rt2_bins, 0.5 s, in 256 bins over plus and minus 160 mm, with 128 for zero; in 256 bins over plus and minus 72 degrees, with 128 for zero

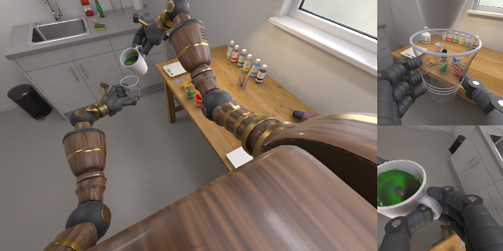R 817 -168 501, 54 55 -64, 84 -28 46, 0, tips 0 -8 143, 23 -8 140, 0 1 145, -23 1 144. L 740 -73 348, 49 -85 -21, -87 -50 0, 52, tips 0 38 145, 23 -34 146, 0 -31 147, -23 -27 147. Camera 118 -35 851, 54 -28 -80, -47 -89 0

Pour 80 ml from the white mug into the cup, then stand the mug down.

0 125 134 132 116 120 130 254 128 128 128 128 128 128 128 128 128 128 128 128 128 128 128 128 128 128 180 128 128 128 128 128 128 128 128 128 128 128 128
